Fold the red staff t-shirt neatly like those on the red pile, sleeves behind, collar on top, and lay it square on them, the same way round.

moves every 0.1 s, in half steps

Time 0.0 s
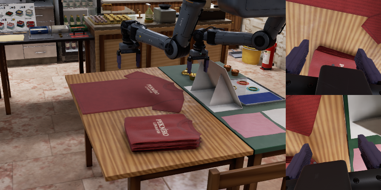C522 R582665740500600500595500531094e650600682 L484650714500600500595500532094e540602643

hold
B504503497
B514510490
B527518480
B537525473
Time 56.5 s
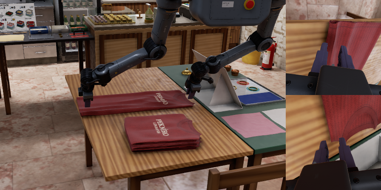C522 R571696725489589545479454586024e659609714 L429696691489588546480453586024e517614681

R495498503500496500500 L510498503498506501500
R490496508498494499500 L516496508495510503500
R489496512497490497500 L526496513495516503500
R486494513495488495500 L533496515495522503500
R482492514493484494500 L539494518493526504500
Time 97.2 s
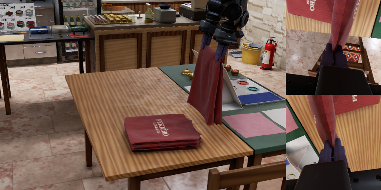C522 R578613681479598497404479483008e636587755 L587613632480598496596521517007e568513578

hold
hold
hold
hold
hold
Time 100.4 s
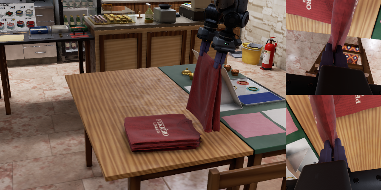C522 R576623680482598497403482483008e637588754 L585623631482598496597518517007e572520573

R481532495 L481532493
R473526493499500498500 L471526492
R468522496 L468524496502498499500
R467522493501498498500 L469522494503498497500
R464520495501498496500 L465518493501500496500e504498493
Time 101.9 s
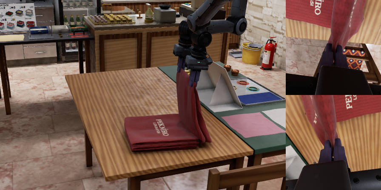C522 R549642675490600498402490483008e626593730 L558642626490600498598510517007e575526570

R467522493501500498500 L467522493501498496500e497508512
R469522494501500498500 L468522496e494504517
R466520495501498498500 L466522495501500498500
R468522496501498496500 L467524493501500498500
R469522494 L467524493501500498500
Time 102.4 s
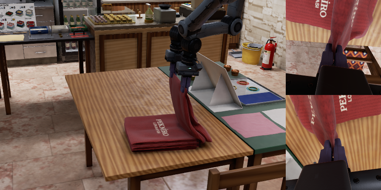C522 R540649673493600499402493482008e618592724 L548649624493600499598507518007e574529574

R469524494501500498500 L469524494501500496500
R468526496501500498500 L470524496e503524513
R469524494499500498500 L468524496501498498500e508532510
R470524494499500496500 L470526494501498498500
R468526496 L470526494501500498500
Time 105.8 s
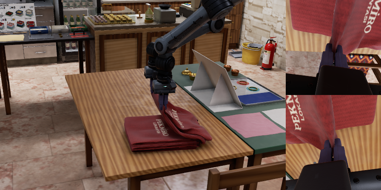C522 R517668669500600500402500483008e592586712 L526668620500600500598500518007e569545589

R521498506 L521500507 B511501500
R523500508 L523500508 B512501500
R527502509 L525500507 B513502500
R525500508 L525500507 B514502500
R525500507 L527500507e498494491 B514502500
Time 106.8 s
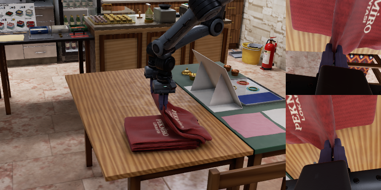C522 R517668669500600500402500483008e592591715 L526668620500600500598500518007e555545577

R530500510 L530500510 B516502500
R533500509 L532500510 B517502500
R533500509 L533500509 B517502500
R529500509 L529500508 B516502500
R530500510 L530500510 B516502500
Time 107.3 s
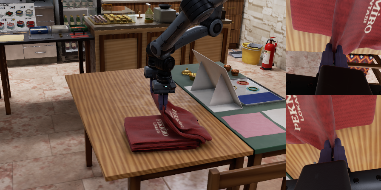C522 R517668669500600500402500483008e591592717 L526668620500600500598500518007e548546571

R532500510 L532500510 B516502500
R529500509 L530500510 B516502500
R530500510 L531500508e500500500 B516502500
R530500510 L529500508 B516502500
R527500507 L527500509 B515502500
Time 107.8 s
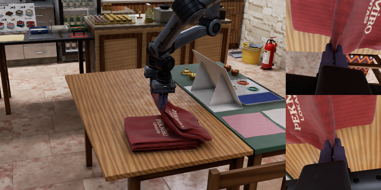C522 R517667669500600500402500483008e590592719 L525668620500600500598500518007e540546568

R527500507 L529500508 B514502500
R527500509 L529500508 B514501500
R527500509 L525500507 B513501500
R523500508 L523500508 B512501500
R523502506 L523500506 B512502500
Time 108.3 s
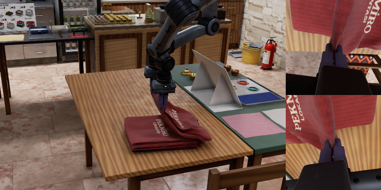C522 R517668669500600500402500483008e589592720 L526668620500600500598500518007e534548565

R521500506 L521500507 B511502500
R517498505 L517500505 B510501500
R519500505 L519500507 B509501500
R515500504 L517500506 B509501500
R514500504 L514500504 B508501500
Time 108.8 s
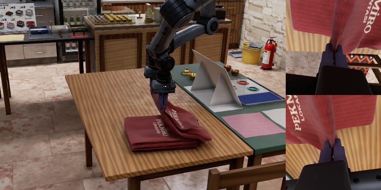C522 R517667669500600500402500483008e587591722 L526668620500600500598500518007e529549563

R511500505 L512500503 B506501500
R511500505 L512500503e497498505 B505501500
R510500503 L510500503 B504500500
R504500501 L503498503 B504500500
R504500501
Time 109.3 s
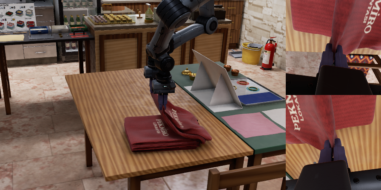C522 R516668669500600500402500483008e586591723 L525668620500600500598500518007e526549562

L502500501
R502500501
hold
hold
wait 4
R500498500e504508501 L500498500e499504496
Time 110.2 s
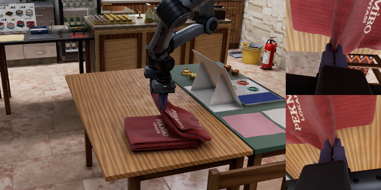C522 R517668669500600500402500483008e586591723 L526668620500600500598500518007e526549562

Re506516500 Le496506493
Re506520500 Le496508493
Re506524500 Le496510493
Re506528500 Le494512492
Re509532498 Le494514490
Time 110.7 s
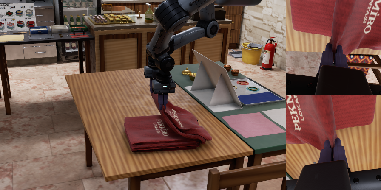C522 R517667669500600500402500483008e588597723 L525667620500600500598500518007e525552560

Re509534496 Le494516490
Re507536496 Le492516490
Re507538496 Le494516490
Re505538495 Le494518492
Re505538495 Le494518492
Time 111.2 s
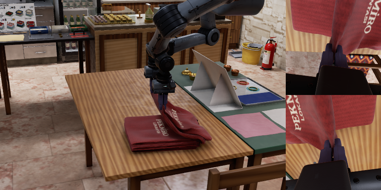C522 R517667669500600500402500483008e590607722 L526667620500600500598500518007e523557558

Re506540493 Le494516492
Re504540493 Le494516492
Re504540493 Le493518494
Re502540492 Le493518494
Re500540492 Le495516495
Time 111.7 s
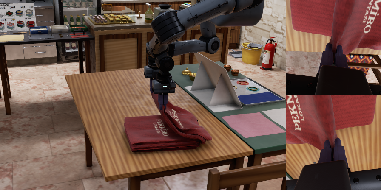C522 R517667669500600500402500483008e591618720 L526667620500600500598500518007e522561555

Re500540492 L500500500e495516495
Re500538492 Le495516495
Re498532491 Le497512497
Re498524493 Le496508499
R500502500
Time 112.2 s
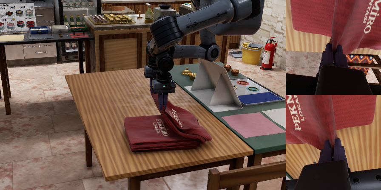C522 R517667669500600500402500483008e591627718 L526667620500600500598500518007e521565554

Re499512498 L500502500e499506498
hold
hold
hold
hold
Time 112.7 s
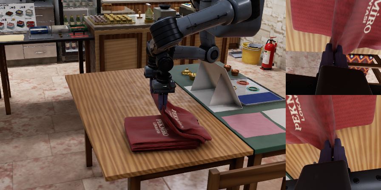C522 R517667669500600500402500483008e591629718 L525667620500600500598500518007e521566554

hold
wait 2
R498502499 L498502499
R494504498501500498500 L494504498501500498500
R488508497501500496500 L490508499501500496500
R484510498502500494500 L484510498502500494500
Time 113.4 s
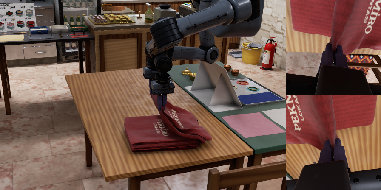C522 R516668669501600501402501483008e590629716 L524668620501600500598499518007e521566554

R478514496500500492500 L478514496502500492500
R472516495500500492500 L474516495502500492500
R470518494502500492500 L472518495502498492500
R472518497502500492500 L470518496502498492500
R472518495503500490500 L470518494501500490500
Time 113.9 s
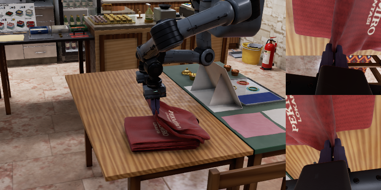C522 R509673667509600502402509483008e583630709 L517673619509600502598491518007e521568554

R470518494503500490500 L472520495501500490500
R470520494501498490500 L472520495503500490500
R474522495501498490500 L474522495503500490500
R478524496503500488500 L476524496501500488500
R478526498504500486500 L480526497502500486500
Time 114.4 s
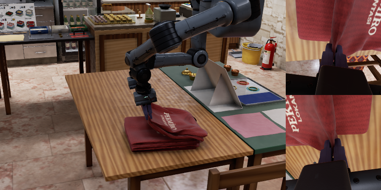C522 R502679666518598503403519482008e572631702 L510679617518598503597482517007e520571558

R478526498502500486500 L481526495504500486500
R481526495502500486500 L481526495504500486500
R481526495504500486500 L480526497502500486500
R478524498503500488500 L478526498502500486500
R480524499501500488500 L480526497502500486500
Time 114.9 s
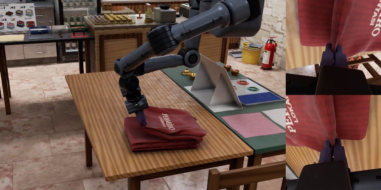C522 R495687665533594506407533483008e561629696 L504687616533594506593467516007e519576568

R485526496501500488500 L485526496501500488500
R486524496503500490500 L486522496501500490500
R486518498502502492500 L488520499502500492500
R490514499502502494500 L490516499502500494500
R492510498502500494500 L492510498502500494500
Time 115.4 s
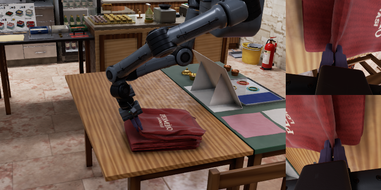C522 R492693665541591508411542485008e551626693 L500693616541591507589458516007e518581579

R496508499 L496506499
R496504499 L496504499
hold
L500500500501500498500
hold
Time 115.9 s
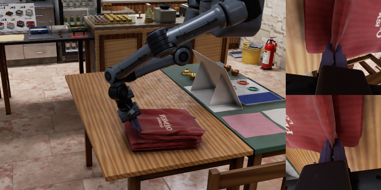C522 R491694664543590508411544485008e549626693 L500694615543590508589456516007e519582582

hold
L500500500
L498500499
R498502499499500498500
R496504499 L496504499
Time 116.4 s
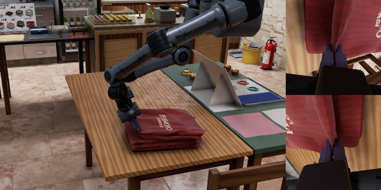C522 R491694664544590508412544484008e549625693 L499694615543590508589456515007e519582583

R490506497 L490508497499500498500
R488508499501500498500 L488510497499500496500
R488510499499500496500 L490512499
R490512497499500496500 L492512500501500498500
R494514498 L492512498e509514535
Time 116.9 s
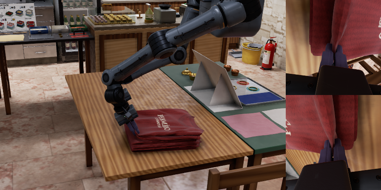C522 R488697664546588507413547484008e544623692 L497697615545589508587454516007e520586593

R494512498501500498500 L494512500501500498500e510514532
R496508499 L496508499e508512525
R496504499 L496502499e506508516
L498502499e502504507
hold
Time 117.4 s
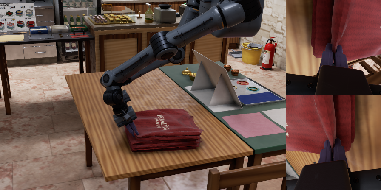C522 R487699664547588508413547484008e542623691 L496699615546588508587453515007e522588598

hold
hold
R500500500500500500527 L500498500500500500527
hold
hold
hold
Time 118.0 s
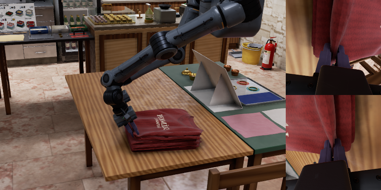C522 R487699664547588508413547484014e542623691 L496699615546589508587454515021e522588598

hold
hold
hold
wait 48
R498498499 L499500498
R496496499 L497498497
